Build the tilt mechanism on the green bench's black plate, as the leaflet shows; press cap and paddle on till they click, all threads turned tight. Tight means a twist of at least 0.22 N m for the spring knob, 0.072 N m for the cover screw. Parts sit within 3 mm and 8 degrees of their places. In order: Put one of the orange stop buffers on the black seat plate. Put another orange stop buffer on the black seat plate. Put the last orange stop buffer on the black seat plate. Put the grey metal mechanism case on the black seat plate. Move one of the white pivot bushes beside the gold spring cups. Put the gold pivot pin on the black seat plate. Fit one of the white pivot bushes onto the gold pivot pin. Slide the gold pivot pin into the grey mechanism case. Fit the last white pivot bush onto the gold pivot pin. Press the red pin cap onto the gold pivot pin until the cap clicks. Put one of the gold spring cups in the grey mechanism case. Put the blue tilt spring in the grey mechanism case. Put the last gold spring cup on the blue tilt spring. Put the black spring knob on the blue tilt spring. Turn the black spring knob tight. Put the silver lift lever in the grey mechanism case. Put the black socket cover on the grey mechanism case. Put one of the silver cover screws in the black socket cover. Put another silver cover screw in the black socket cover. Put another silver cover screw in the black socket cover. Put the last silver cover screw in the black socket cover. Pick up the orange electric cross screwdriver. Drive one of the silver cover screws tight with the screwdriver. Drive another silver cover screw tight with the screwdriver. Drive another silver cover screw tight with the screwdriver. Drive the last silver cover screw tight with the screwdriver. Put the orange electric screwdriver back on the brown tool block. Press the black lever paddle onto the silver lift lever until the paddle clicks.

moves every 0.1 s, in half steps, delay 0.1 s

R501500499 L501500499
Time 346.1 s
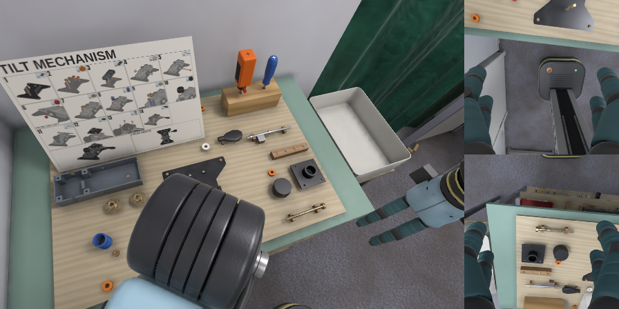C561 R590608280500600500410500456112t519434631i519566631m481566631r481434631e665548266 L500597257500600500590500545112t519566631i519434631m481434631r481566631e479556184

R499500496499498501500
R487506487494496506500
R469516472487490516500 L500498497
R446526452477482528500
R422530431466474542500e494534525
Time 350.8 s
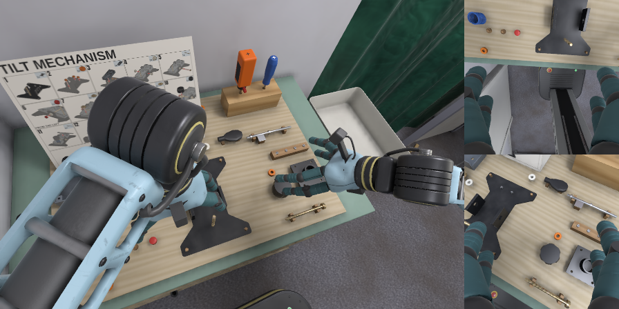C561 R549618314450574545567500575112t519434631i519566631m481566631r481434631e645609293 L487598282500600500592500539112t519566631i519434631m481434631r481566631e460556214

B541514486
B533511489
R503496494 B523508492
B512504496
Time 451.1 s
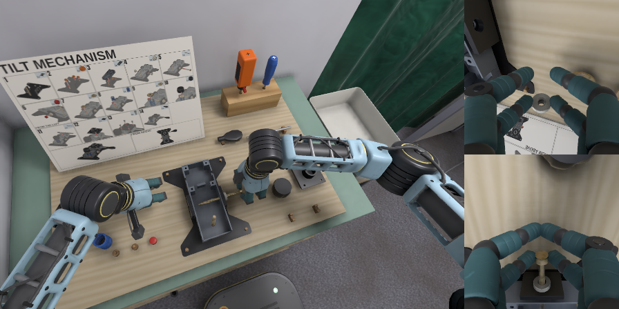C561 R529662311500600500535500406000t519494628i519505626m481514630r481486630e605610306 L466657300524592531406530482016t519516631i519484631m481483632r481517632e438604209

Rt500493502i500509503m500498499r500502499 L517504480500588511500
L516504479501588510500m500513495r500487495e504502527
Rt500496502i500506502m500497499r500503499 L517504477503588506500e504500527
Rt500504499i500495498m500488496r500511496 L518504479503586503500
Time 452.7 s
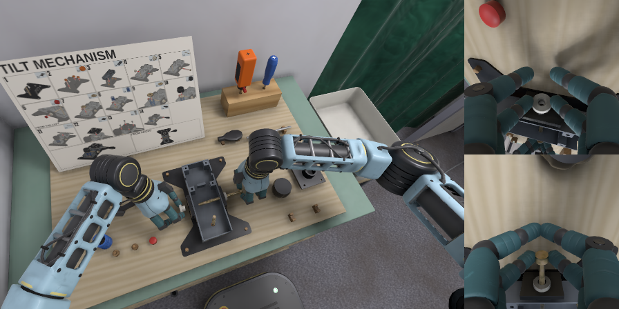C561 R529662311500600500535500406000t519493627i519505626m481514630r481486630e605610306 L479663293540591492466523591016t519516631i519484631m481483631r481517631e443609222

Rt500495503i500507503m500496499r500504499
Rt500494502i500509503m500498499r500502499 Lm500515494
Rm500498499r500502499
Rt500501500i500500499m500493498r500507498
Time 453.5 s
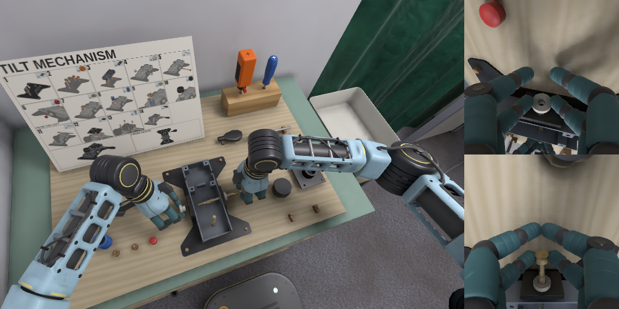C561 R528662310500600500535500406000t519493628i519505626m481514630r481486630e604610306 L479663292540591492466523591016t519516631i519484631m481483631r481517631e443609221

R489498494t500496502i500505502m500494498r500506498
R490498496t500494502i500509503m500498499r500502499
R490498496i500508503 Lr500483493
R489498494t500501499i500499499m500491496r500509496
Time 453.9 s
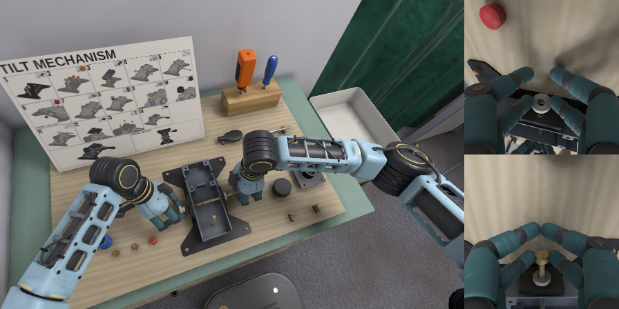C561 R525662310500600500535500406005t519489629i519510628m481515631r481485630e601610306 L479664292540591492465523591016t519516631i519484631m481483631r481517631e442609221

R487498493t500508497i500488495m500483493r500517493
R486498491t500511495i500483492m500479490r500521490 Lm500517493
R486498491t500509496m500479490r500521490
R484498493t500503499i500495498m500484493r500516493 Lr500482493
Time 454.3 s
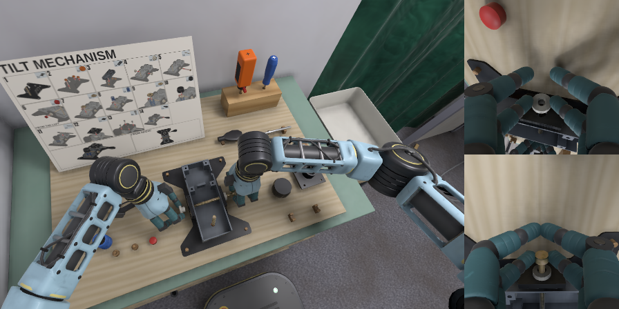C561 R522662309500600500535500406000t519493627i519505626m481514630r481486630e599609305 L479664292540591492465523591016t519516631i519484631m481483631r481517631e442609221

R489498494t500497502i500504502m500493498r500506498
Rt500494503i500509504m500498500r500502500
Ri500508503
Rt500499500i500502501m500494498r500506498
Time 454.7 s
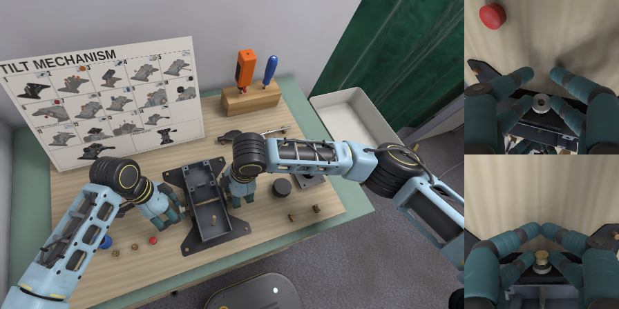C561 R520662308500600500535500406004t519489630i519510629m481515631r481485631e597609305 L479664292540591492465523591016t519516631i519484631m481483631r481517631e442609221

Rt500506497i500492496m500487494r500513494
Rt500508496i500488495m500484493r500516493 Lm500518493r500482492
Ri500490495m500484493r500516493
hold
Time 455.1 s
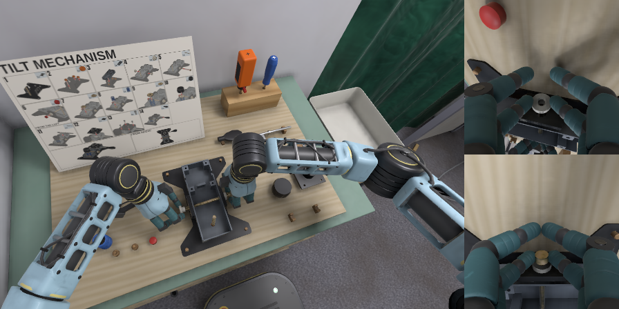C561 R520661308500600500535500406000t519493628i519506627m481514630r481486630e597609305 L479664292540591492465523591016t519516631i519484631m481483631r481517631e443609221

Rt500501500i500497499m500487495r500513495
Rt500494502i500506502m500496498r500504498 Lm500518492r500482492
Rt500487503i500514504m500505500r500495500
Rt500486503i500516504m500507501r500493501 Lm500519492
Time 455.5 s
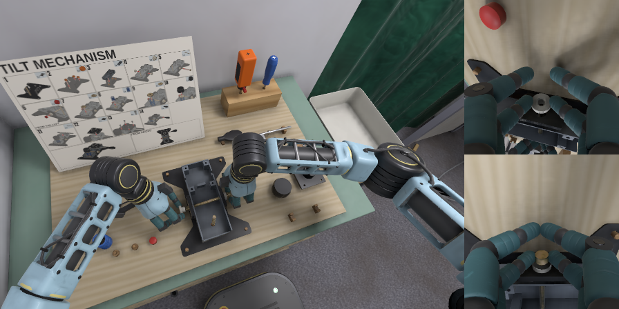C561 R520661308500600500535500406007t519487629i519510628m481516630r481484630e597609305 L479664292540591492465523591016t519516631i519484631m481483631r481516631e442609221

Rm500507501r500493501
Rt500496501i500506501 Lr500481493
Rm500502500r500498500
hold
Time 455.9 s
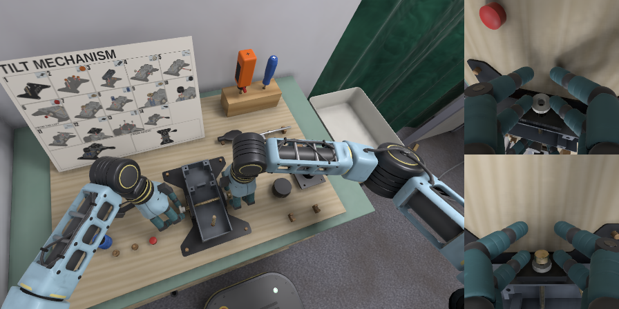C561 R520661308500600500535500406027t519478631i519521631m481522631r481478631e597609305 L479664292540591492465523591016t519516631i519484631m481483631r481516631e442609221

Lr500481492
Lm500520492
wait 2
R510500501 Lm500520491
R518500504
R523500506
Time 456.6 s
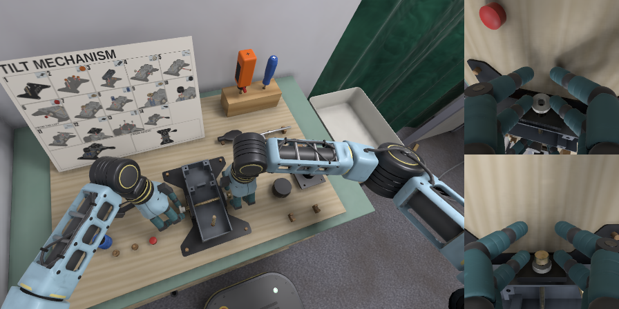C561 R521662308500600500535500406027t519478631i519521631m481522631r481478631e598610305 L479664292540591492465523591016t519516631i519484631m481483631r481517631e443609221

R523498506
R516498504 Lm500520491
Lr500480491
hold
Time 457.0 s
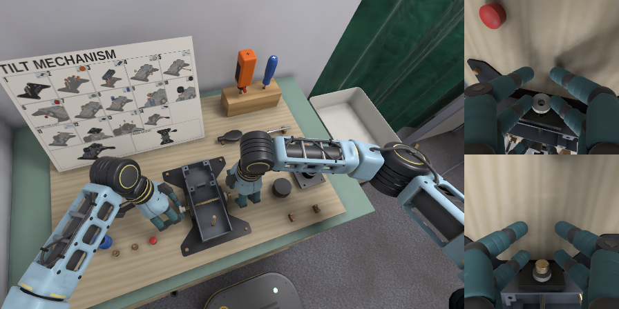C561 R524661309500600500535500406027t519478631i519521631m481522631r481478631e601610306 L479664292540591492465523591016t519516631i519484631m481483631r481517631e442609221

Rt500506499i500495500m500495500r500504500 Lm500521491
R504500499
Rt500506500r500504500
Rt500504500i500495500m500495500r500504500
Rt500504500i500495500m500495500r500504500
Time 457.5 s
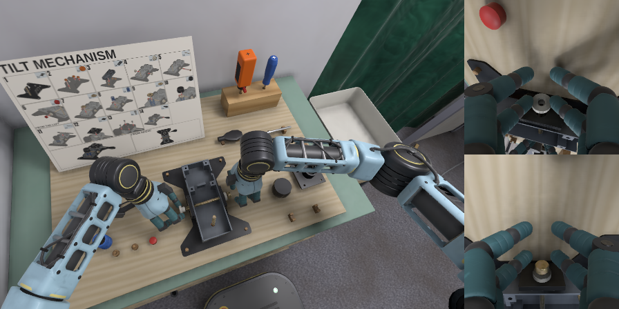C561 R524662309500600500535500406017t519484631i519517631m481517631r481482631e601610306 L479664292540591492465523591016t519516631i519484631m481483631r481517631e442609221

Rt500505500r500504500
Rt500504500i500495500m500495500r500504500
Rt500504500i500495500m500495500r500504500
Rt500505500r500504500
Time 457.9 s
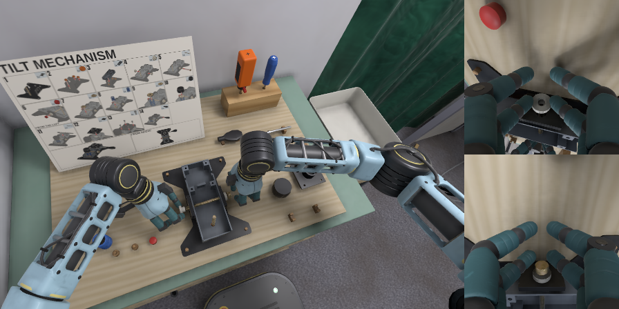C561 R524662309500600500535500406006t519489631i519512631m481512631r481487631e601610306 L479664292540591492465523591016t519516631i519484631m481483631r481517631e442609221

Ri500495500m500495500r500504500 Lr500480490
Rt500505500i500495500m500495500r500504500 Lm500522491
Rt500503500m500495500r500504500
Rm500497500r500504500 Lr500479491
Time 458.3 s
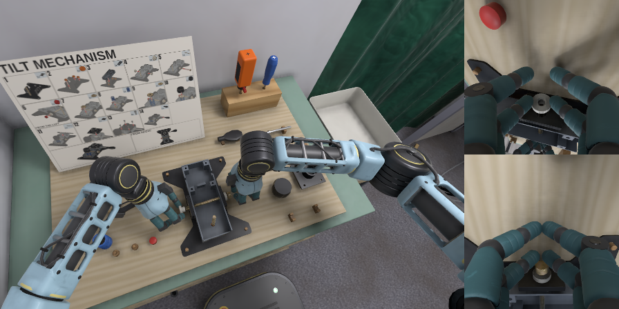C561 R524662309500600500535500406000t519494631i519507631m481506631r481491631e601610306 L479664292540591492465523591016t519516631i519484631m481483631r481516631e442609221

Rr500505500
Rt500505498i500493497m500495498r500505498
R501498499m500494497 Lm500522490
Ri500493497
Ri500493497r500504498
R500498497 Lm500523490
hold
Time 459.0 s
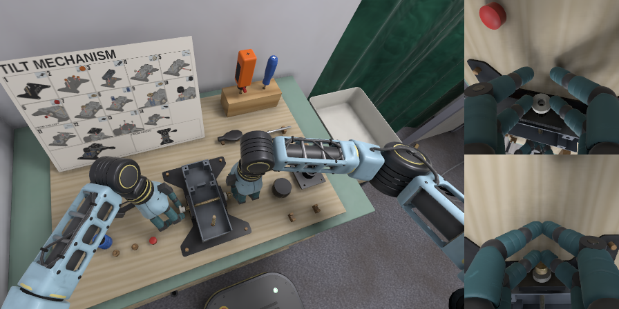C561 R524662309500600500535500406000t519495631i519507632m481505631r481492631e601610306 L479664292540591492465523591016t519516631i519484631m481483631r481516631e442609221

R499500499
R499500499t500504498i500494497
R499500499
R497498497r500504498 Lr500478491
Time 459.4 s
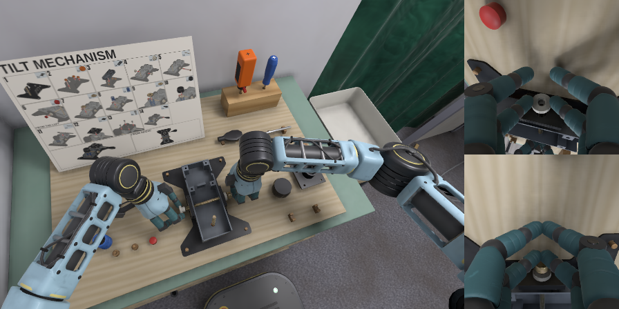C561 R524662309500600500535500406000t519495631i519507632m481505631r481492631e600610305 L479664292540591492465523591016t519516631i519484631m481483631r481517631e442609221

Rt500503498
Rm500496498
Lm500523489r500478491
Ri500495498r500504498
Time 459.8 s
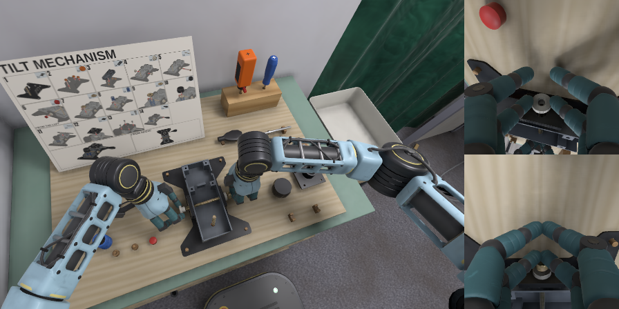C561 R523661309500600500535500406000t519494631i519507631m481505631r481492631e599610305 L479664292540591492465523591016t519516631i519484631m481484631r481517631e442609221

Rt500503499
Lr500477491
L504498499
L506498500
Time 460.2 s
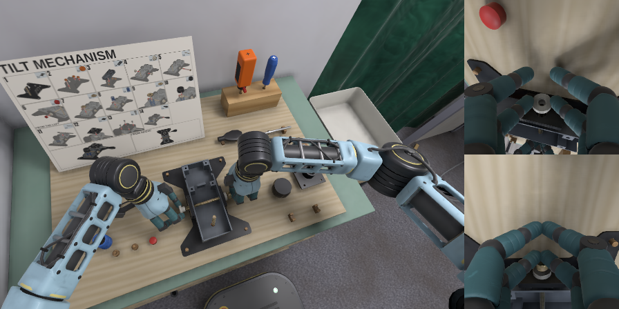C561 R523661309500600500535500406000t519494631i519507631m481505631r481492631e600610305 L479664292540591492465523591016t519516631i519484631m481484631r481517632e443609221

L510498501501502499500
Rt500503498r500503498 L513498501r500476490
L514498503
Rt500502499i500496498 L514498503r500476489
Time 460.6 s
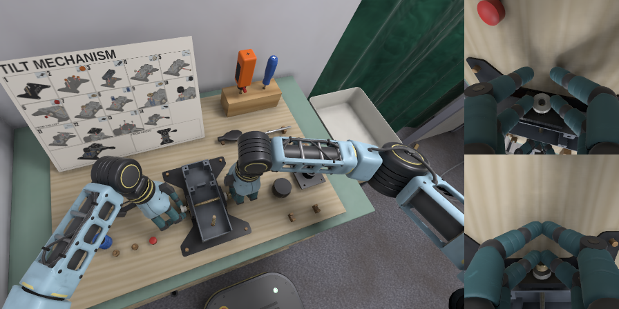C561 R523661309500600500535500406000t519494631i519507631m481505631r481492630e600610305 L481664293541591493466523591016t519516631i519484631m481484631r481517632e443610222

Rt500502499 L514498503
L514498503
L511498503
L510498501m500523490r500476488
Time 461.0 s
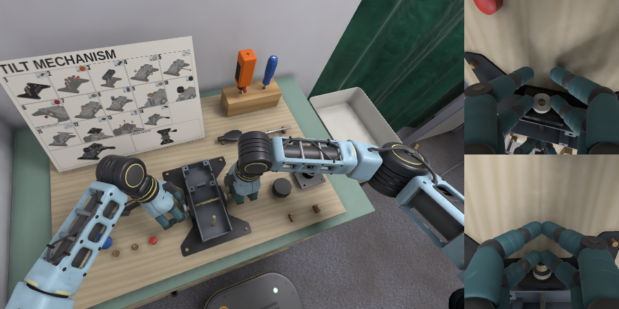C561 R523661309500600500535500406000t519494631i519507631m481505631r481492630e600610305 L482664293541591493466523591016t519516631i519484631m481484631r481517632e443610223

hold
hold
Lr500476488
Rm500497498
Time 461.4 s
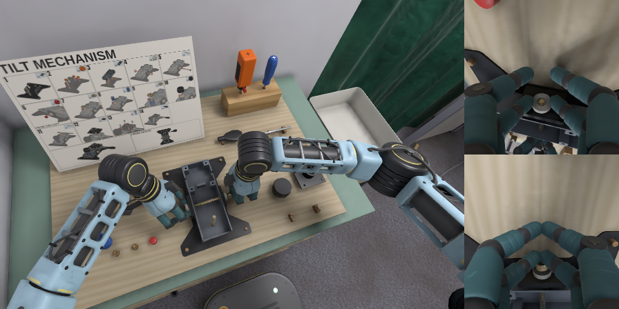C561 R523661309500600500535500406000t519494631i519507631m481505631r481492630e600610305 L483664294541591493466523591016t519516631i519484631m481484631r481517631e443610223

Rt500502499i500497498 Lt500508500i500492500m500515492r500484490
Li500491500m500513492r500485491
Lt500507500m500512493r500487492
Lm500511494r500488493
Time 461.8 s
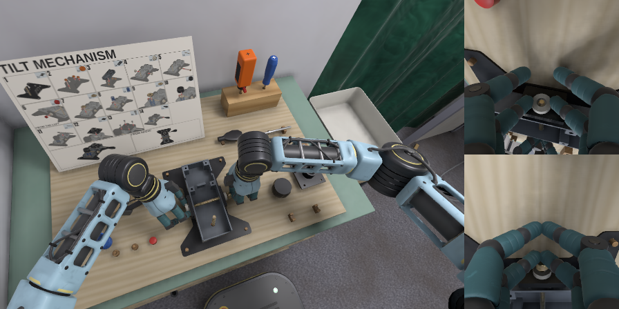C561 R523661309500600500535500406000t519494630i519507630m481505630r481492630e600610305 L483664294541591493466523591029t519523631i519478631m481483630r481517629e443610223

Lm500510495r500489495
Lm500508496r500490496
Lt500502500m500507497r500492497
Lm500505497r500493497
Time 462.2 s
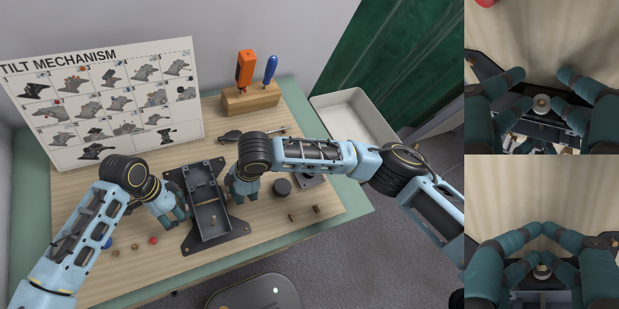C561 R523661309500600500535500406000t519494630i519507630m481505630r481492630e600610305 L483664294540591492466523591032t519524631i519475631m481483629r481517629e443610223

Lm500504498r500494498
Lt500502500m500503499r500495499
Lm500502499r500497499
Lm500501500r500498500
Lm500500501r500499500
Lm500499501r500500501
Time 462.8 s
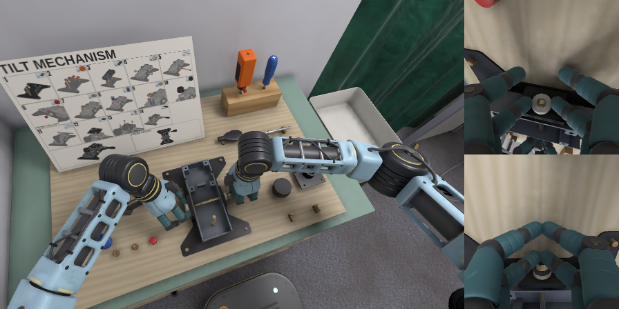C561 R523661309500600500535500406000t519494630i519507630m481505630r481492630e600610305 L483664294540591493466523591034t519525631i519475631m481482629r481518629e443610223

Lm500498501r500501501
Rr500503499 Lt500499500m500497501r500502501
Lm500496501r500502501
Lm500496501r500503501
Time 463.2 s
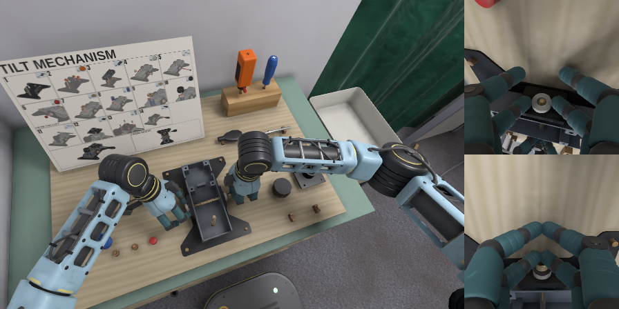C561 R523661309500600500535500406000t519494630i519507630m481505630r481492630e600610305 L483663294541591493466523591034t519525631i519475631m481480630r481520630e443610223

Lm500496501r500504501
Lm500496501r500504501
Lr500504500
Lm500497500r500504500
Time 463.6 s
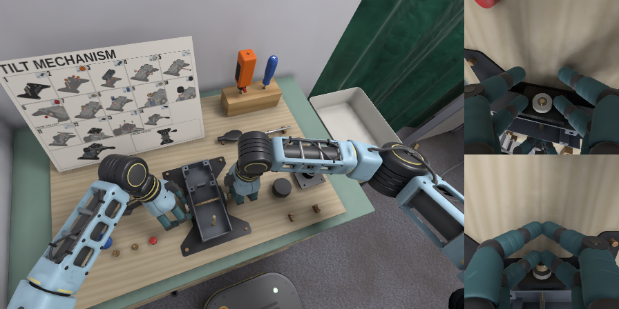C561 R523661309500600500535500406000t519494630i519507630m481505630r481492630e600610305 L483663294541591493466523591033t519525631i519475631m481476631r481523631e443610223

hold
Lm500498500
hold
hold
Lm500501500
L506500500
Lr500501501
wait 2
